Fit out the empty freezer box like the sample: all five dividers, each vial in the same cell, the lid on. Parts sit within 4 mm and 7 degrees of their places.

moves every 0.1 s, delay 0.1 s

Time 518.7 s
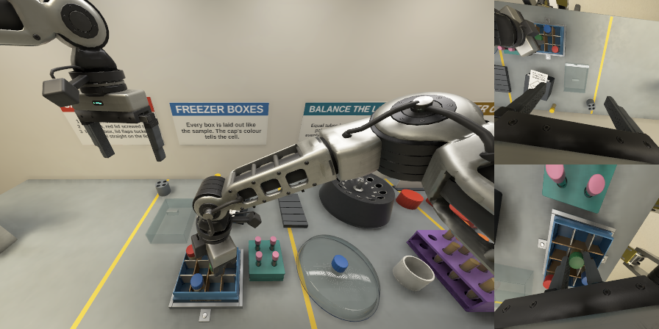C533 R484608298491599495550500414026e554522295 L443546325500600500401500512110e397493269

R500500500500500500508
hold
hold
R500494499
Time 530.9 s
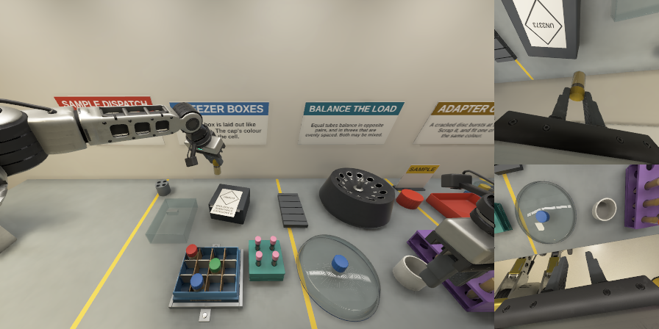C533 R583579280500600500600500505034e633528228 L477581373521588543410500545026e415525301

L518498433499528500500
L518500432500528500500
L518501432500528500500
L518503432499528500500e485502488
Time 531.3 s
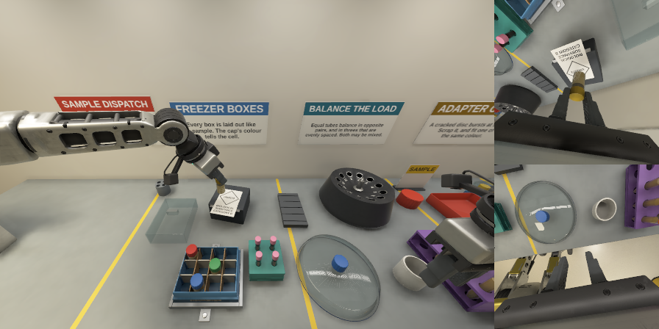C533 R583578280500600500600500505034e633528228 L485580341537588530439499579026e401525292

L518506433499528500500e491502492
L516510436499526500500e494504495
L513514445499522500500e497505498
L510515458499517499500
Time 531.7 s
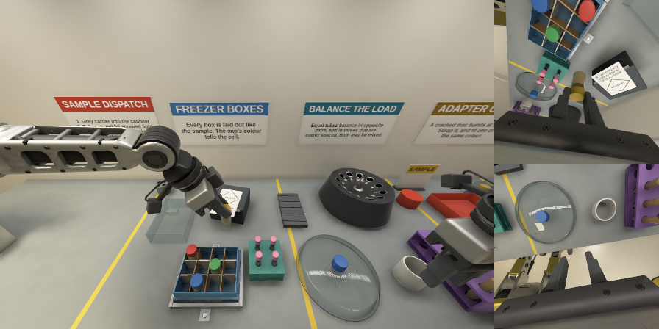C533 R583579280500600500600500505034e633528228 L492583314545588514472499596026e398526289

L507516475499511499500
L503515489500505500500
L501511496
L500506499
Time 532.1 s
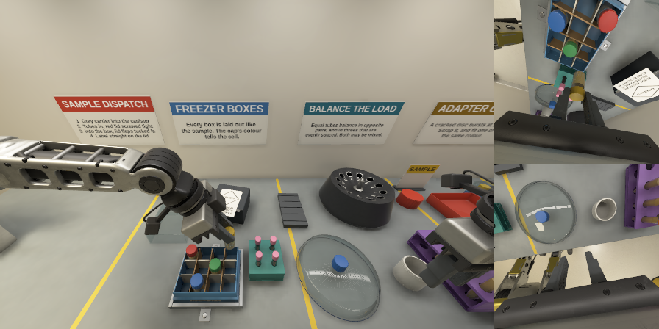C533 R583578280500600500600500505034e633528228 L494589307546588509482500598026e398528290

hold
L500501500
hold
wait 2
L501508501500500499500
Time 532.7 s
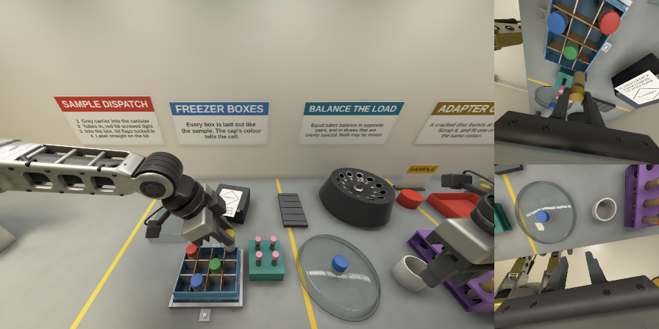C533 R583578280500600500600500505034e633528228 L494590307546588509482500598026e398529290

L501516501
L500519501
L500518500
L500518500
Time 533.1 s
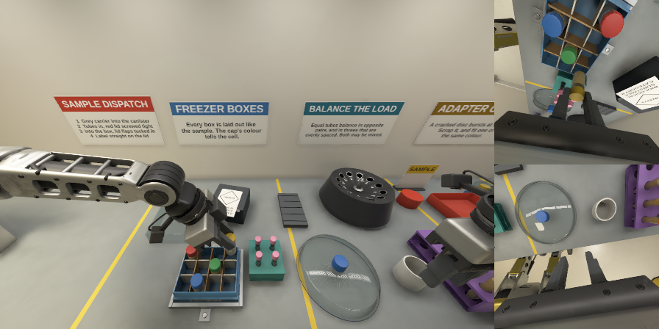C533 R583578280500600500600500505034e633528228 L494595307547588509482500598026e398532291

L500518500
L500516500
L500514499
L500511500
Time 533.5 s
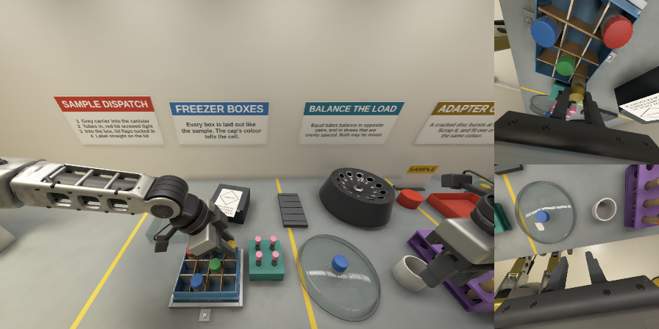C533 R583578280500600500600500505034e633528228 L494603307547588509482500598026e399537292

L500509500
hold
hold
hold
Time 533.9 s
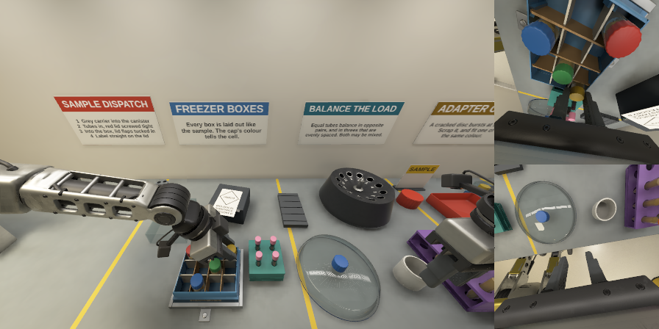C533 R583578280500600500600500505034e633528228 L494606307547588509482500598026e400538292

L500500500500500500510
L500500500500500500509
hold
hold
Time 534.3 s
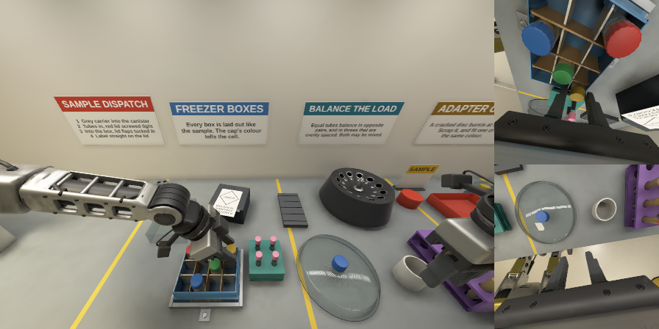C533 R583578280500600500600500505034e633528228 L494606307547588509482500598035e400538292

L500494500
Re500500500 L499483500e498488498
L493474505499501501500
L482471512499502505500
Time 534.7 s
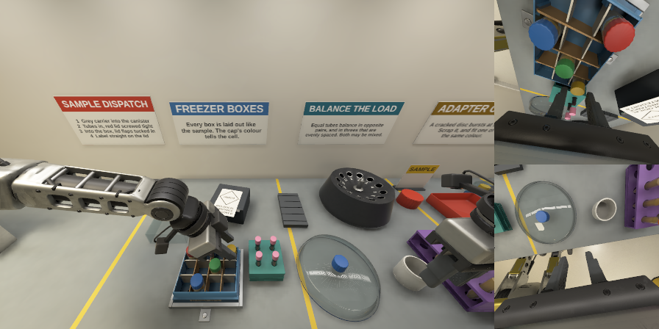C533 R583578280500600500600500505034e633528228 L493600308547588508482500598035e398534291

L467476521499503509500
L454485529498505513500
L446493534498506515500
L444498536498506516500e495493494
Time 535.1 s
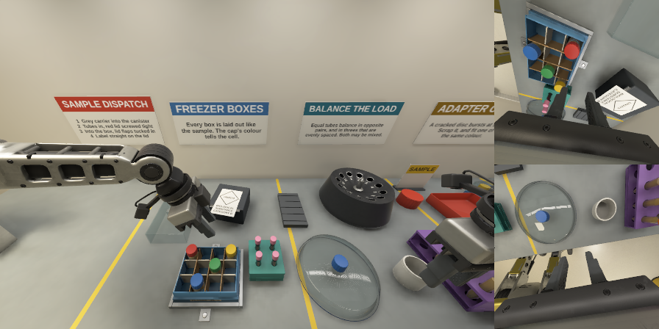C533 R583578280500600500600500505034e633528228 L478593317534594504487500599035e395529287

L443502536498505517500e500493499
L444503536499505517500e502496502
L449504533499505515500e504497504
L456506528500504513500e505498505
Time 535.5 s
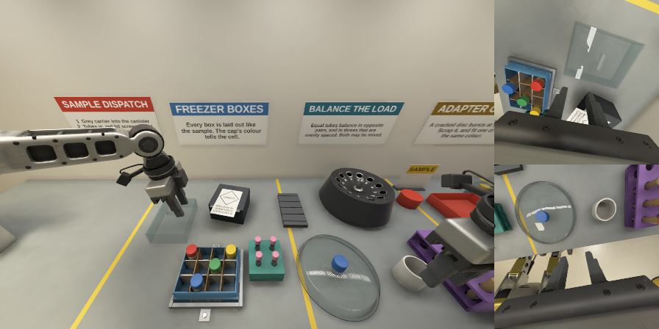C533 R583579280500600500600500505034e633528228 L454594332512599500495500600035e394528285

L469510520500503510500
L484513511
L494513504
L498508501501500501500
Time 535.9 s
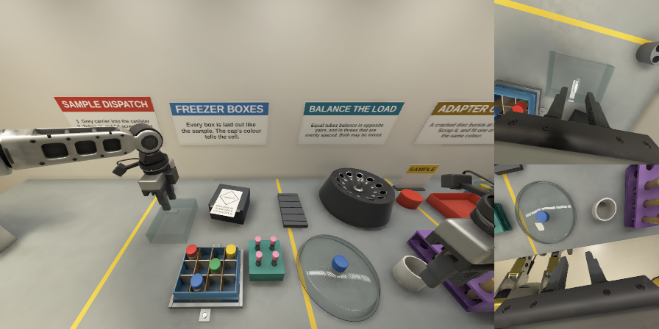C533 R583579280500600500600500505034e633528228 L443598339501600499499501600035e395528287

L499504501
hold
hold
hold
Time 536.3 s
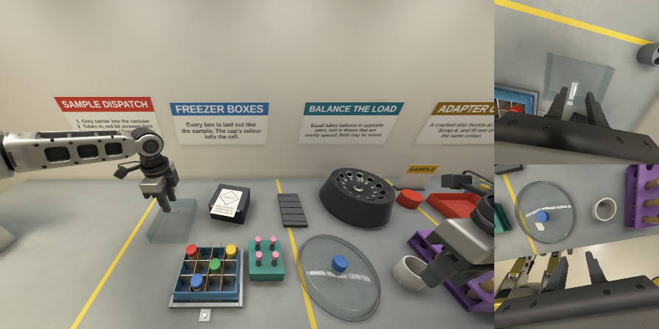C533 R583579280500600500600500505034e633528228 L443599340501600500499500600035e395529287

L500509499500500501500
L500518499
L500521500
L500517501
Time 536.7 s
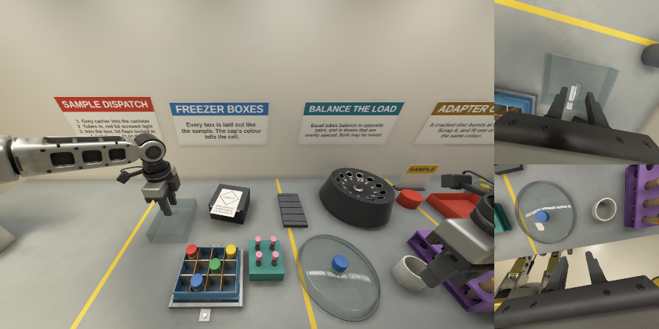C533 R583579280500600500600500505034e633528228 L443605339500600500499500600035e396531288

L500511500
L500505500500500500472
hold
hold
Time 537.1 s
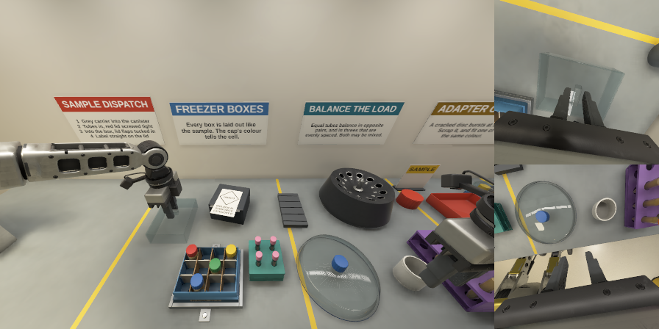C533 R583579280500600500600500505034e633528228 L443608339500600500499500600011e396532289

hold
L500498500
L500489500500500500495
L500477500
L500466500e498485496
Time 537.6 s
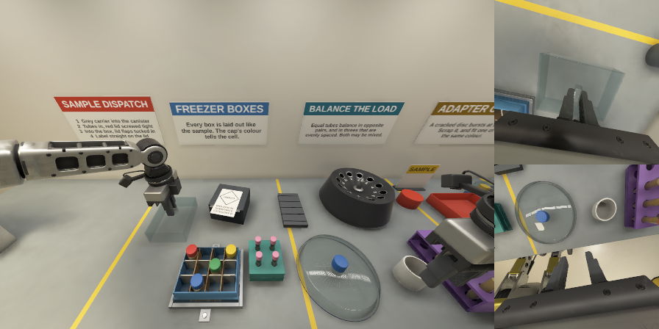C533 R583579280500600500600500505034e633528227 L443605339500600500499500600011e396531288

L501460499
L504458496500496500500
L508461491500490500500
L515470484500482500500
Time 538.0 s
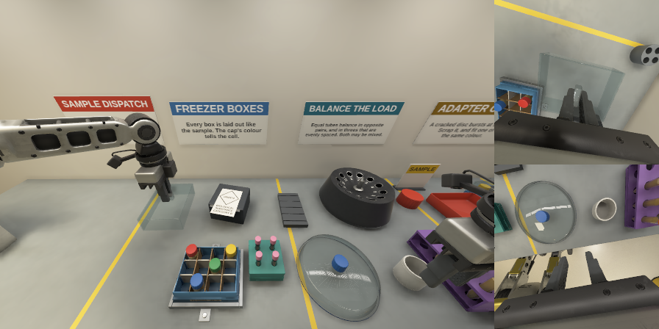C533 R583578280500600500600500505034e633527228 L444588338500600500495500600011e395525286

L521480478500475500500
L524489474499472500500e502491500
L523494474499471500500e503491501
L523497474500471500500e506491503
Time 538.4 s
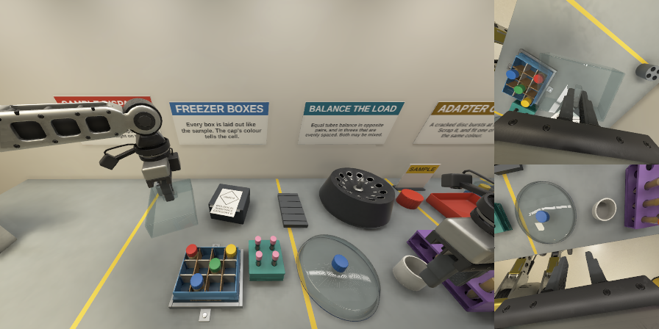C533 R583578280500600500600500505034e633528228 L453581329500600500460500592011e395521286

L524499474500471500500
L524500474500471500500
L524500474500471500500
L523500474500471500500
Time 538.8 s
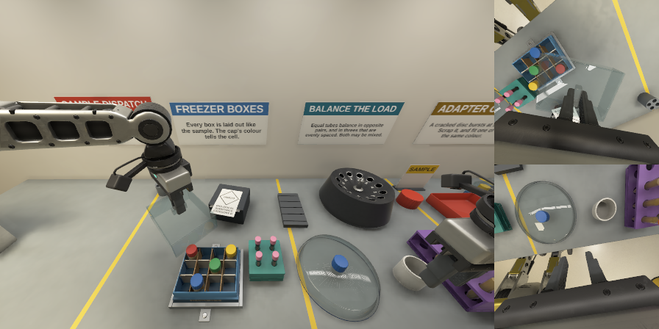C533 R583579280500600500600500505034e633528228 L464580316499600500422499563011e399517288

L523501474500471499500
L524503474500471499500e515491509
L524505474499472500500e518489511
L523508476499473500500e519492512
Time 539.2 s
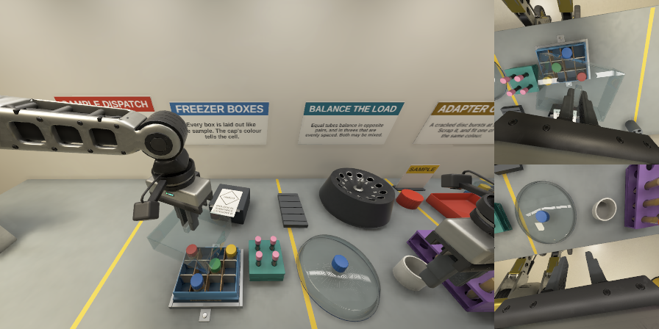C533 R583579280500600500600500505034e633528228 L474582305499600500403499526011e405514292

L520512478500475500500e519496512
L512514486500483500500e513500509
L506513493500492499500
L502509498
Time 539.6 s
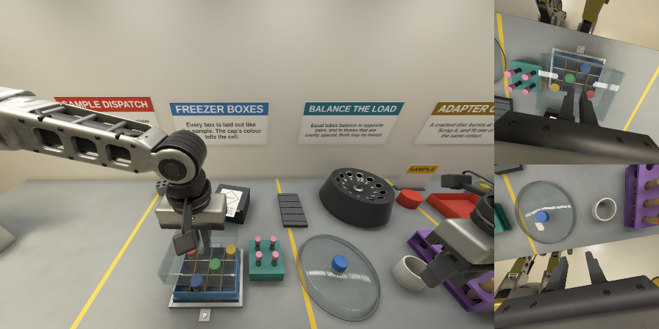C533 R583579280500600500600500505034e633528228 L480587299499600500400499501011e410513296

L500505499
L500502500
L500501500
hold
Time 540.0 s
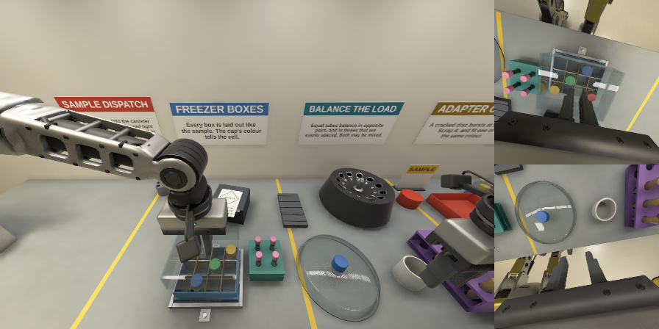C533 R583579280500600500600500505034e633528228 L480589298500600500400500500011e411514296

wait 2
L500502501500499500500
L500504501
L500506500
L500506500
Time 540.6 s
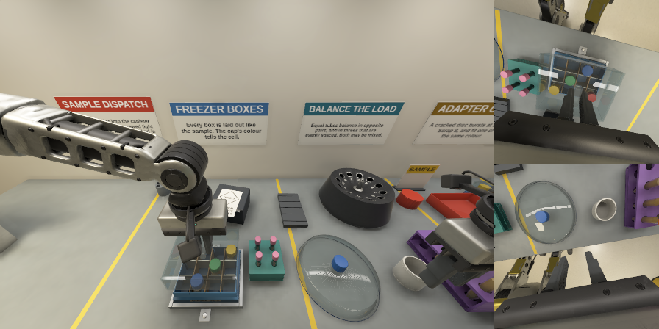C533 R583579280500600500600500505034e633528228 L480590299500600500400500499011e411515297

L500506500499500500500
L500505500
L500505500
L500505500
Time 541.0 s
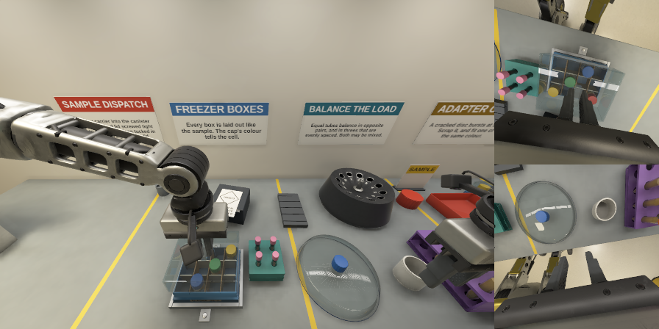C533 R583579280500600500600500505034e633528228 L480592299500600499400500499011e411516297

L500506500
L500506500
L500506500
L500505500
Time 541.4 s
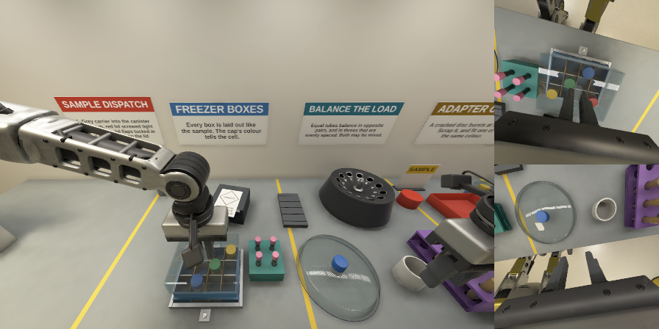C533 R583579280500600500600500505034e633528228 L480595299500600499400500499011e412518298

L500505500
L500505500
L500506500
L500506500
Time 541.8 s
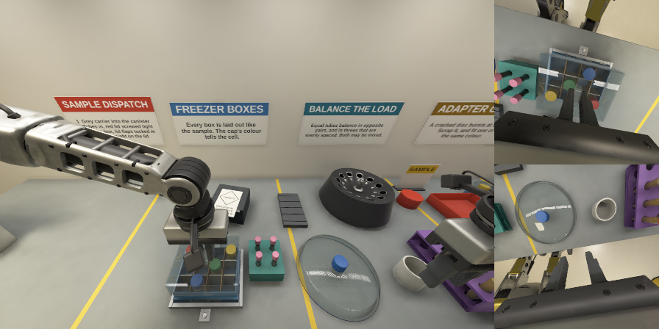C533 R583579280500600500600500505034e633528228 L480597299500600499400500499011e412519298

L500507500
L500508500
L500508500
L500508500
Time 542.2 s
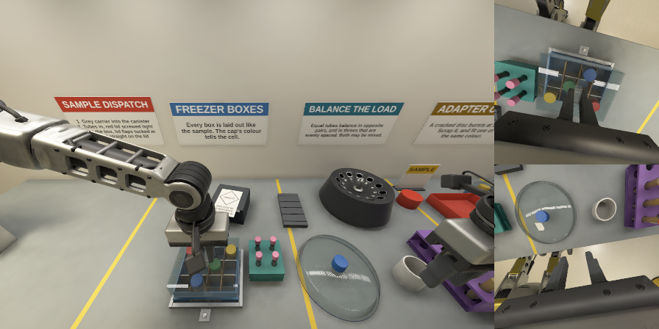C533 R583579280500600500600500505034e633528228 L480600299500600499400500499011e412520299

L500508500
L500508500
L500507500
hold
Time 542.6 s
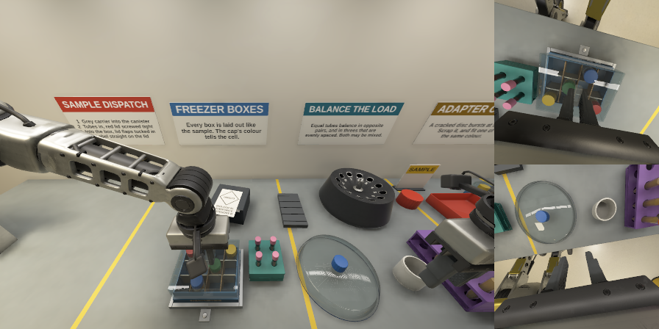C533 R583579280500600500600500505034e633528228 L480602299500600499400500499011e413522300

hold
L500502500499500500517
L500498500
L500488500e499491497
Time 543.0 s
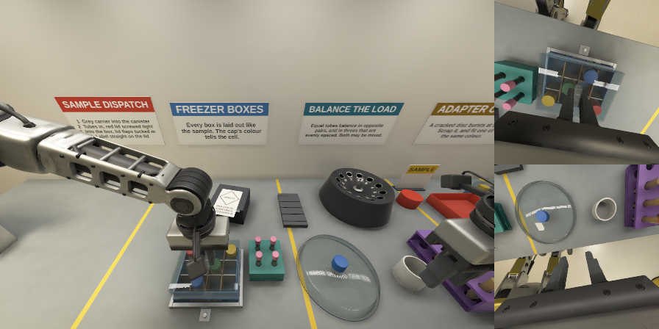C533 R583579280500600500600500505034e633528228 L480602299500600500400500499013e413521300

L500476500500500500509e496484494
L500468497
L501464493500500500520
L503461488
